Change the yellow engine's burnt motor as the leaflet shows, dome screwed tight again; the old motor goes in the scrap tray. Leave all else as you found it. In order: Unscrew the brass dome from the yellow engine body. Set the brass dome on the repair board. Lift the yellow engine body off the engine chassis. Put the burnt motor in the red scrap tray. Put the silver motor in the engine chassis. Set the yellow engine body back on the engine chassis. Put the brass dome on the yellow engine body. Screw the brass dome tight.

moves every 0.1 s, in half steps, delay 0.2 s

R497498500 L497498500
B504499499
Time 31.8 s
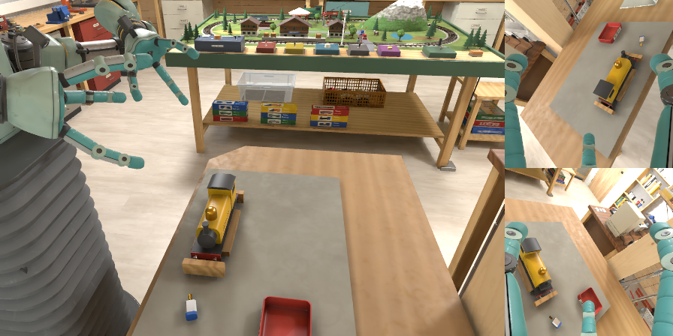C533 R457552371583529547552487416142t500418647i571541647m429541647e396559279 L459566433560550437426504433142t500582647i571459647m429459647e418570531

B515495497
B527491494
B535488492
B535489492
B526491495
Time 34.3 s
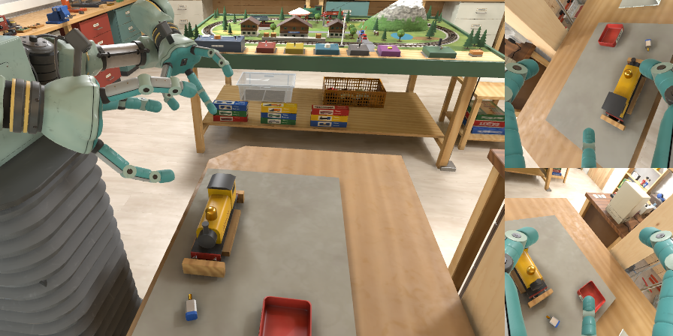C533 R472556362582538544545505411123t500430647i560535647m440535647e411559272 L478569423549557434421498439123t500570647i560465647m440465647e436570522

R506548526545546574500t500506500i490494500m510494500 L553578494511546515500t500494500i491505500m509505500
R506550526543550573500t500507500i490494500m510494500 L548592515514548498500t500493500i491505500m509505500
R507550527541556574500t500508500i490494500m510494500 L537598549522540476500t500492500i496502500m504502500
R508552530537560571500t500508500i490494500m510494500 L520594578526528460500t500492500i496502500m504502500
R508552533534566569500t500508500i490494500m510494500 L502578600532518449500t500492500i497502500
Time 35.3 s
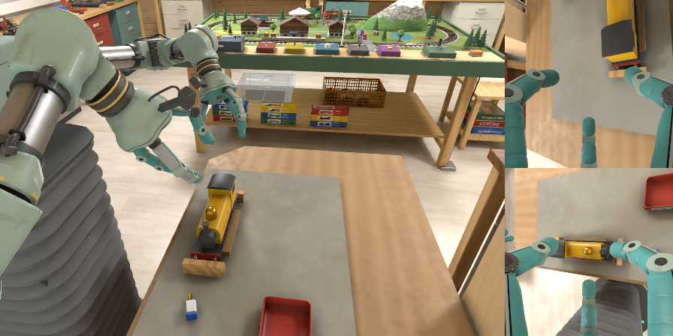C533 R475578373546584528442552437061t500453647i530517647m470517647e433559294 L489599442536572440407527475079t500553647i539478646m462478647e427575528

R514562539511590553500t500512500i496498500m504498500e541512574 Lt500499500
R512564541508592550500t500509500e538504577 L497498500501500498500i501500500
R512566541503596547500t500503499i494496498m506496498e533504573
R511566543500598544500t500503500i499500500m501500500e531504577
R510568541494600540500t500504499i496498498m504498498e529508580
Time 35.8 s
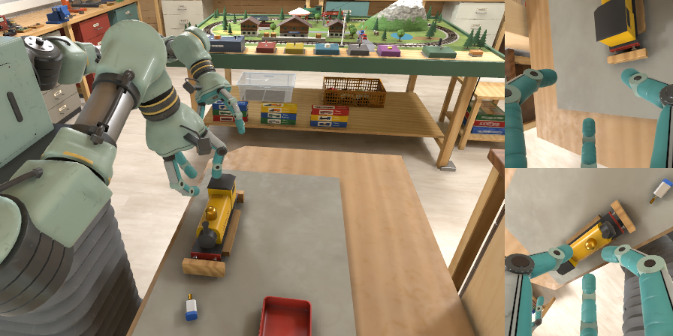C533 R477591380523596516404525490037t500471647i522513647m478513647e442562309 L488600446541572444409534477083t500550647i542475647m458476647e421574532

R508568540491598536500t500509497i492495496m508495496e525502578
R507560535490584527500t500501500i501500500m499500500
R505546528490568520500t500499501i505503502m495503502 L497498498
R501526516493542510500
R498512506496522505500i503502501m497502501
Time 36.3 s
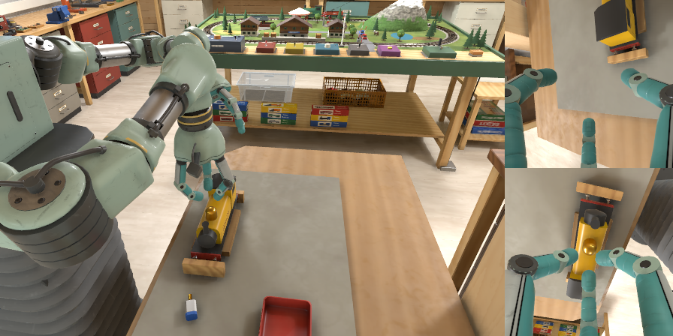C533 R479605388503600503414501551025t500476645i517510645m483510645e447562324 L488600446541572444409535477083t500550647i543475647m458476647e421574532

hold
hold
R498498499
hold
hold
hold
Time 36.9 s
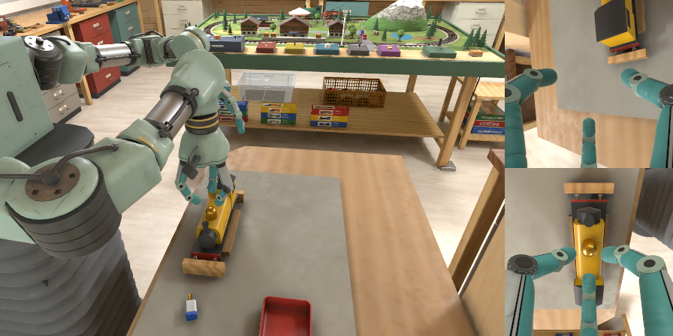C533 R479608390500600500422500562034t500475646i521512646m479512647e448563328 L488600446541572444409535477083t500550647i543475647m458476647e421574532

R495496496 L496496499
R495494496
hold
L497496498
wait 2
R497522500
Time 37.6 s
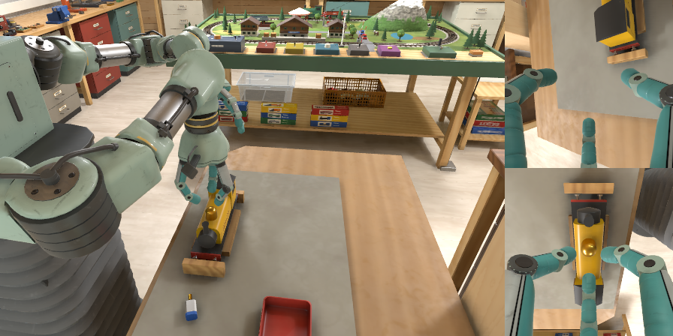C533 R479607390500600500422500562034t500475646i521512646m479512647e448563328 L488600446541572444409535477083t500550647i543475647m458476647e421574532

R499544502
R498558503
R499554502
R499538502
hold
hold
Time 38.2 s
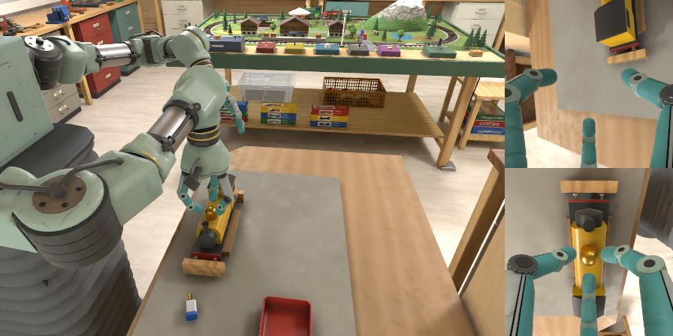C533 R479615390500600500422500562034t500475646i521512646m479512647e448569328 L488600446541572444409535477083t500550647i543475647m458476647e421574532

hold
hold
Rt500504500i497498500m503498500
R497498498500498500500i496498500m504498500
R497498498500496500500t500505500i496498500m504498500
R497496498500490500500t500504500i496497500m504497500
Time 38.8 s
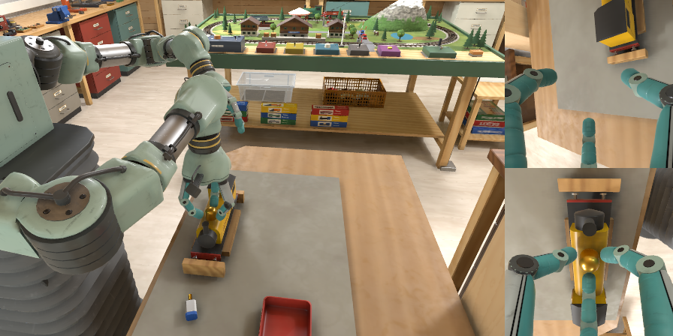C533 R479618390500600500422500562030t500477646i520512647m480512647e448570328 L488600446541572444409535477083t500550647i543475647m458476647e421574532

R497496498500468500500t500504500i496497500m504497500
R498496499500440500500t500504500i496497500m504497500
R498498499500406500500t500502499i497498498m503498498
R498498499500380500500t500506497i491495495m510496495
R497498498501364498500t500511494i485491491m515493491e503470500
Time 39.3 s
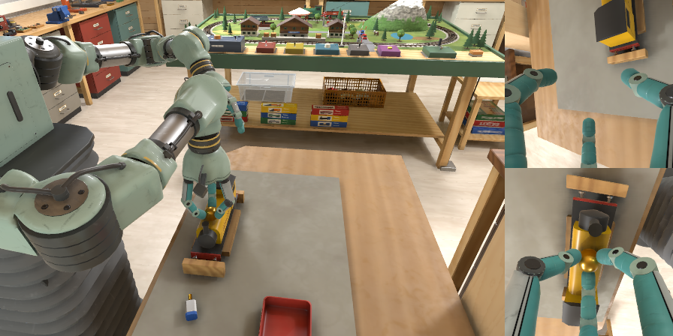C533 R479618390500600500411500545021t500482647i516510647m483509647e448569328 L488600446541572444409535477083t500550647i543475647m458476647e421574532

R497498498501356498500t500512494i484489491m517493491
R497496498501354498500
R498496499500358500500i486490491
R498496499500382500500
R498496499500412500500
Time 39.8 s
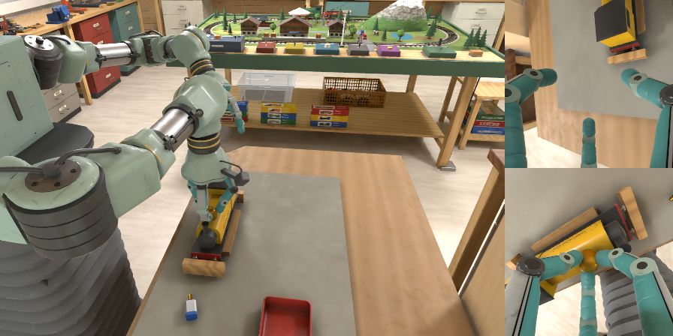C533 R479618390500600500410500455018t500483646i515509646m485508646e448563327 L488600446541572444409535477083t500550647i543475647m458476647e421573532

R497498498500526500500
hold
hold
hold
hold
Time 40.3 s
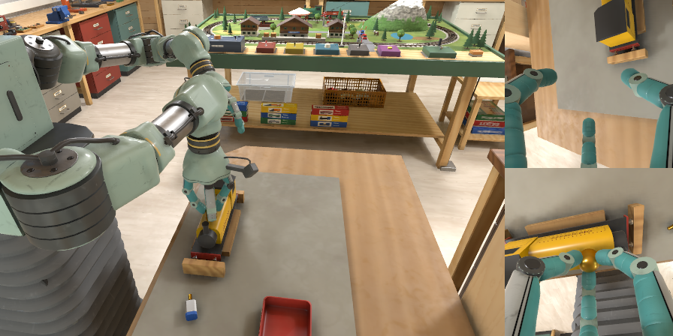C533 R479618390500600500421500438018t500483646i515509646m486508646e448559327 L488600446541572444409535477083t500550647i543475647m458476647e421573532

R498496499t500507497i490494495m509496495
R498494499t500501499i498499499m502499499
R498490499t500499500i501501500m499501500
R497484498t500498500i502501500m498501500
R497472498501496498500t500497500i503501500m497501500
R497462498501488498500t500496500i504502500m497502500
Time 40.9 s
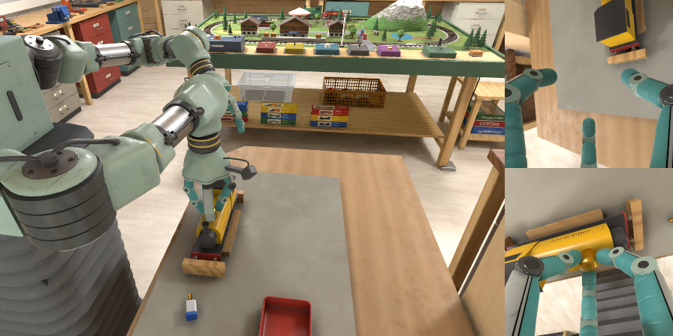C533 R479617390500600500418499442021t500482646i517509646m484509646e448560327 L488600446541572444409535477083t500550647i543475647m458476647e421573532

R498462499500468500500t500496500m496502500
R498470499500448500500i502502500
R498482499500442500500t500498500
R498488499500448500500t500498501m498501501e501490506
R498492499500466500500t500499501
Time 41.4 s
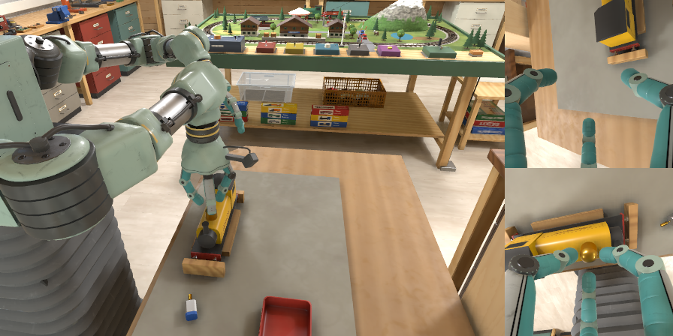C533 R479612390500600500427500432030t500477646i521511646m480511646e448555327 L488600446541572444409535477083t500550647i543475647m458476647e421573532

Ri501501500
R497496498
hold
hold
hold
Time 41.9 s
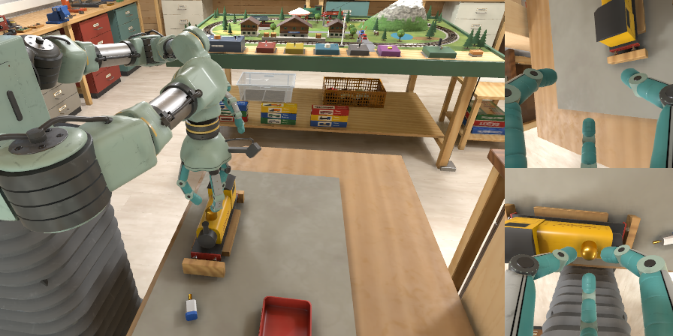C533 R479611390500600500445500417034t500475647i521513646m478512647e448553327 L488600446541572444409535477083t500550647i543475647m458476647e421573532

hold
R498514499
R498528499
R498542499
R500542497
R500530497
hold
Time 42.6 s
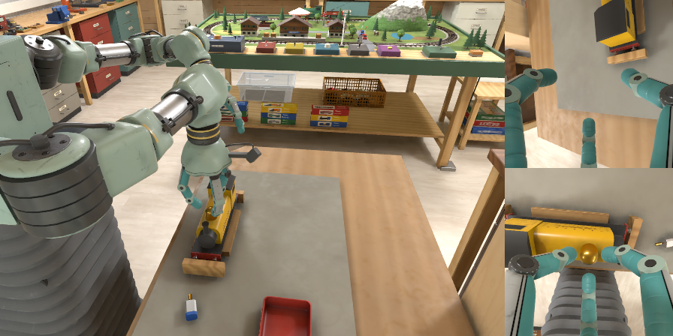C533 R479614390500600500445500417034t500475647i522513646m478512647e448555327 L488600446541572444409535477083t500550647i543475647m458476647e421573532

hold
hold
hold
Rt500505500i496498500m505497500
hold
Rt500505500m505497500
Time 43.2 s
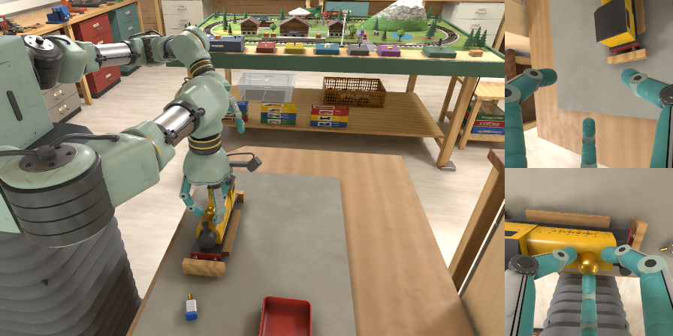C533 R480618390500600500445500417034t500475647i522513646m478512647e448558327 L488600446541572444409535477083t500550647i543475647m458476647e421573532

Rt500505500i496497500m501499499
Rt500505500
Rt500500499i496498500
Rt500499499i496498500
Ri498499500
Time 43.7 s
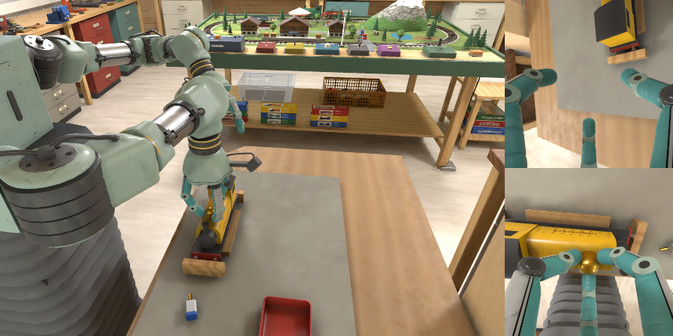C533 R480618390500600500445500417023t500482647i516509646m482511647e448558327 L488600446541572444409535477083t500550647i543475647m458476647e421573532

Rt500508497i493496496m509495496
Rt500514495i487492492m515492493
Rt500512495i488493493m514492493
Rt500513495i486492492m515491492
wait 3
R496498499500488500500
R496498499500476500500
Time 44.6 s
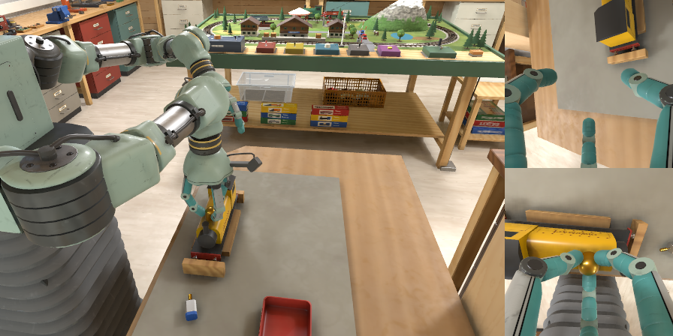C533 R480618390500600500445500417019t500484646i514508646m483511646e448558327 L488600446541572444409535477083t500550647i543475647m458476647e421573532

R496496499500466500500
R496496499500462500500t500514493i484492491m517489490
R497496498500462500500t500515492i482490489m519488489
R497498498500462500500t500517491i481489488m521487487
R497498498500462500500
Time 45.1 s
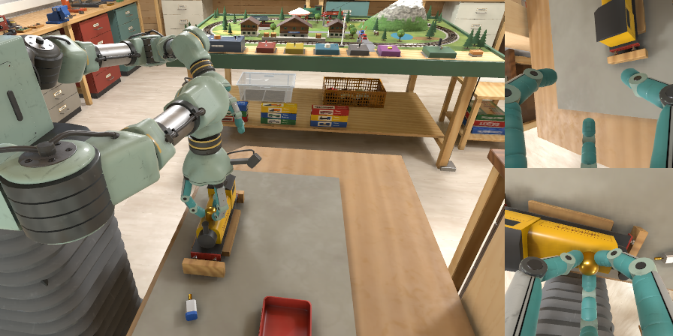C533 R480618390500600500460500408019t500484646i513508646m483510646e448557327 L488600446541572444409535477083t500550647i543475647m458476647e421573532

R495496496500460500500
R495496496500460500500
R495496496500460500500
R497496498500462500500
R498496496500462500500
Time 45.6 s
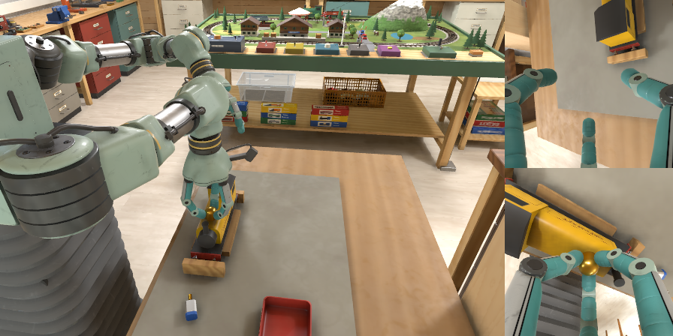C533 R480618391500600500486500401018t500484646i513508646m483510646e448555327 L488600446541572444409535477083t500550647i543475647m458476647e421573532

R498496496500462500500
R496496495500460500500
R496496495500460500500
R496496495500462500500
R496496495500462500500
